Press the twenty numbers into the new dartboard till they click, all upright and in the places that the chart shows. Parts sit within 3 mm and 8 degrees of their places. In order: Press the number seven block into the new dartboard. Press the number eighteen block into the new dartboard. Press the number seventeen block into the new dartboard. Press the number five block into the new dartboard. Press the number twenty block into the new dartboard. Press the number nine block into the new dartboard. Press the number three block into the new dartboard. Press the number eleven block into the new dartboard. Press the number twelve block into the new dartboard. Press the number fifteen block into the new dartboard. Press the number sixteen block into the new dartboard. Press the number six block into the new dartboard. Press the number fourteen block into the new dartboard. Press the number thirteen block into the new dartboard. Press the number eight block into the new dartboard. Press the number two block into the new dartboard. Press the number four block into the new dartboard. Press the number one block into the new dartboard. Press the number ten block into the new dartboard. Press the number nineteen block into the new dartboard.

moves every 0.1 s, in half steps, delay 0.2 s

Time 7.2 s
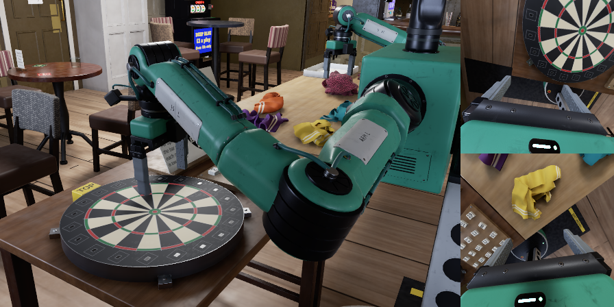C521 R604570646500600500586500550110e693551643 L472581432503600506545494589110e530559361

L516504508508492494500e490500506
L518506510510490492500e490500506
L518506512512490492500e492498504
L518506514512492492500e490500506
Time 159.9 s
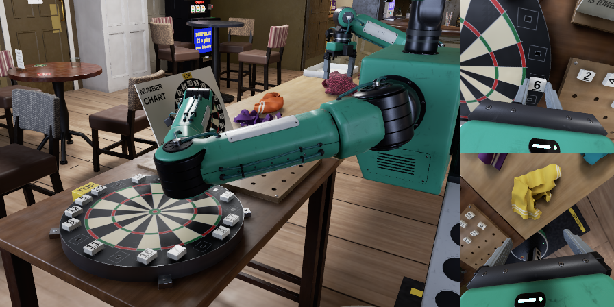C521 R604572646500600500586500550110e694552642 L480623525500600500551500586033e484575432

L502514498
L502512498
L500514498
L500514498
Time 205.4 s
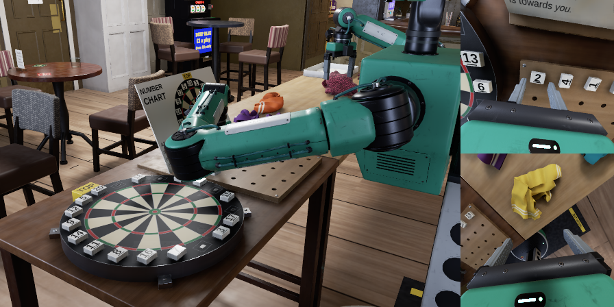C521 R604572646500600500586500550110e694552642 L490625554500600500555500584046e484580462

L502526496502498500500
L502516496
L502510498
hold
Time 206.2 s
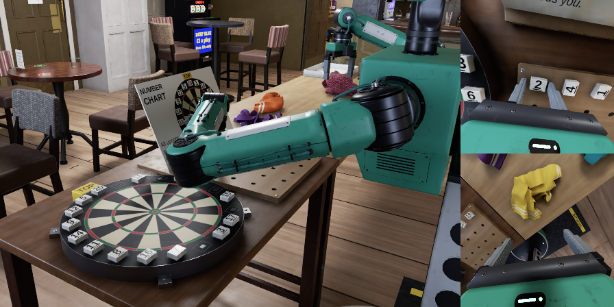C521 R604572646500600500586500550110e694552642 L490632554500600500554500584033e485583461

hold
L502496496
L500474496
L500448492
L506436472
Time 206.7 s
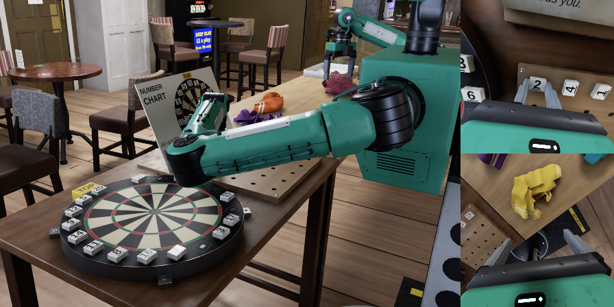C521 R604572646500600500586500550110e694552642 L490631554500600500554500584033e485582461

R502500496 L514440446
L518454416e490480438
L522468398500498498500
L524486386
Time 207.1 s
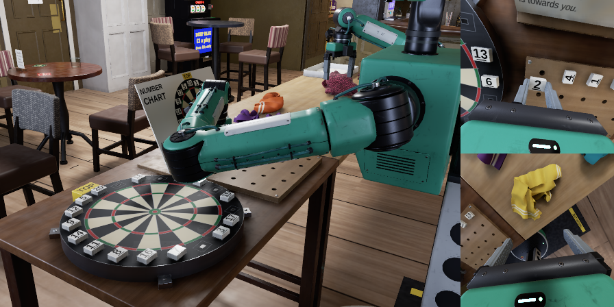C521 R604572646500600500586500550110e694552642 L492619547500600501554500584033e483577453

L526498384498496498500
L526502384
L526502382
L526502382500498500500
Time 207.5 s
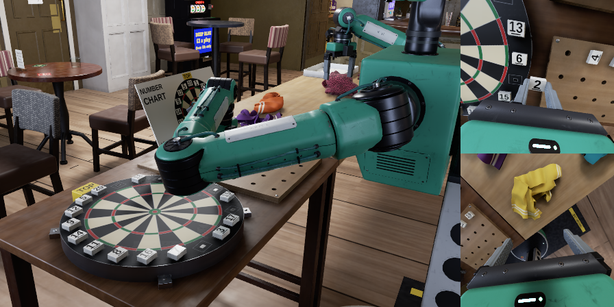C521 R604572646500600500586501550110e694553642 L497615522500600500552500585033e484577431

L526504384
L524508390498496498500
L522514402e538480410
L518520426
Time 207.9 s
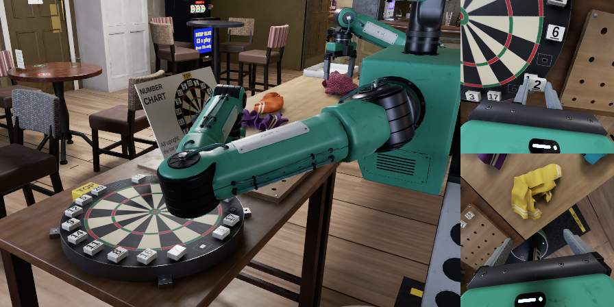C521 R604572646500600500586501550110e694553642 L502616501500600501551500586033e491574407

L512526448
L506528472500498500500
L504526488
L502516498
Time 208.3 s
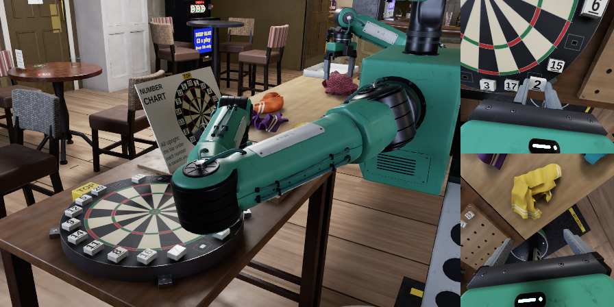C521 R604572646500600500586500550110e693552642 L505620487501600500550500587033e498572394

hold
hold
hold
hold
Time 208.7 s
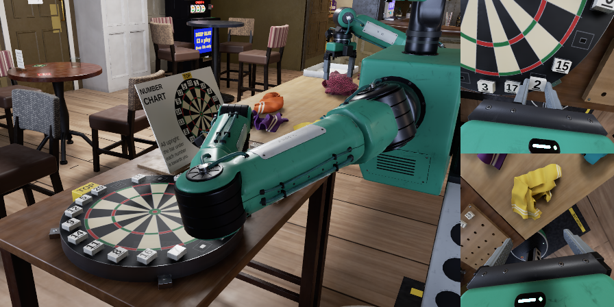C521 R604572646500600500586500550110e693552642 L505622487500600500550500587033e498572394

hold
L502502500
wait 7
L500506498500502500500
L500510498
L500512498
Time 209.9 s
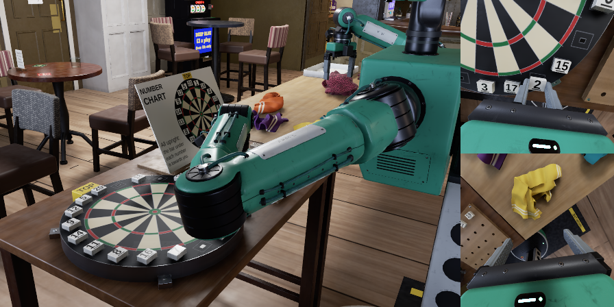C521 R604572646500600500586500550110e693552642 L505623487500600500550500587033e498573394

L502512498
L502514498
L502514498
L502514498
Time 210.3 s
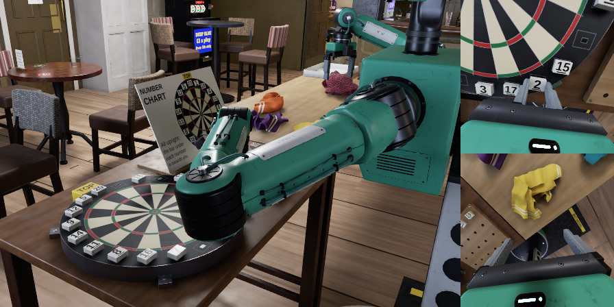C521 R604572646500600500586500550110e693552642 L505625487500600500550500586033e498573394

L502514498
L502514498
L502520498
L500524498
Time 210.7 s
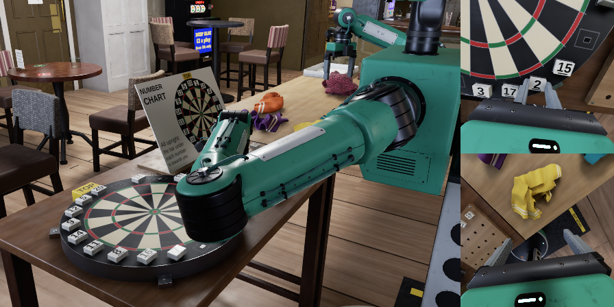C521 R604572646500600500586500550110e693552642 L505626487500600500550500586033e498574394

L500502498500500500500
hold
hold
hold
